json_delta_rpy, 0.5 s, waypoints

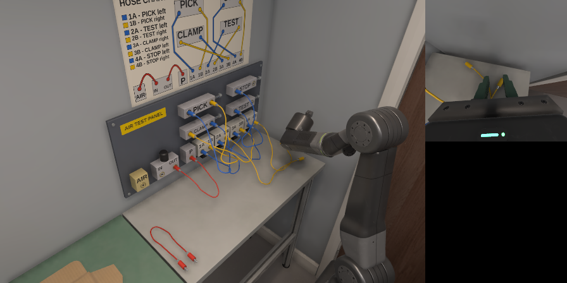R 484 -342 82, 18 -59 -79, -96 -29 0, 30. Base. Camera 33 640 804, 58 -58 -57, -70 -71 0

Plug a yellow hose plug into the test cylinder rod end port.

{"arm": {"position": {"x": -9.0, "y": -1.3, "z": -31.4}, "rotation": {"roll": 0.0, "pitch": 0.2, "yaw": -13.5}}, "base": {"forward": -0.1, "left": 0.0, "turn_left": 0.0}}
